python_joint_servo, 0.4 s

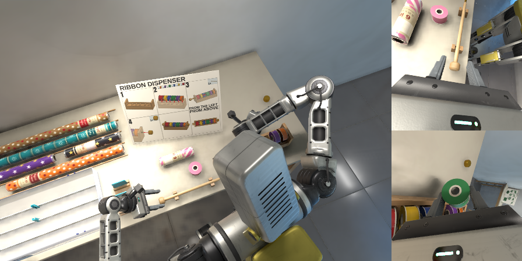R joints 115 40 -125 129 -109 105 57, 387 -284 115, 29 -67 -68, 34 -60 73, 56. L joints 13 66 -14 112 113 -85 106, 332 233 65, -15 -72 -68, -98 20 0, 50. Torso joints 338. Base. Camera 33 197 1145, 40 -21 -90, -53 -85 -4
right.servo_j([2.006, 0.692, -2.179, 2.249, -1.897, 1.838, 0.991])
right.gripper.move(0.056)
left.servo_j([0.229, 1.145, -0.252, 1.954, 1.974, -1.492, 1.857])
left.gripper.move(0.050)
torso.move(0.338)
base.move(0.000, 0.000, 0.000)

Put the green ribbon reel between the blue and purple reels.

right.servo_j([2.057, 0.683, -2.160, 2.213, -1.686, 1.878, 0.557])
right.gripper.move(0.047)
left.servo_j([0.229, 1.146, -0.251, 1.955, 1.974, -1.492, 1.858])
